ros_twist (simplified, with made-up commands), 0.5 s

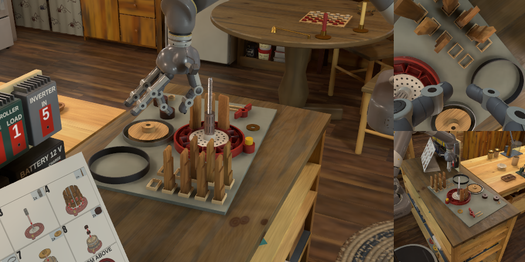R 645 262 218, 5 6 -100, 67 74 7, 18, tips 0 -21 176, 30 125 157, 0 20 178, -30 125 157. Base. Camera 78 1393 806, 36 -81 -46, -91 -41 1

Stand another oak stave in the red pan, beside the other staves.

twist: {linear: {x: -0.033, y: 0.171, z: -0.046}, angular: {x: -0.01, y: 0.00, z: -1.35}}
gripper: {position: 0.018}
thumb: {thumb_x: 0.000, thumb_y: 0.000, thumb_z: 0.000}
index: {index_x: 0.000, index_y: 0.000, index_z: 0.000}
middle: {middle_x: 0.000, middle_y: 0.000, middle_z: 0.000}
ring: {ring_x: 0.000, ring_y: 0.000, ring_z: 0.000}
cmd_vel: {linear: {x: 0.000, y: 0.000}, angular: {z: 0.000}}
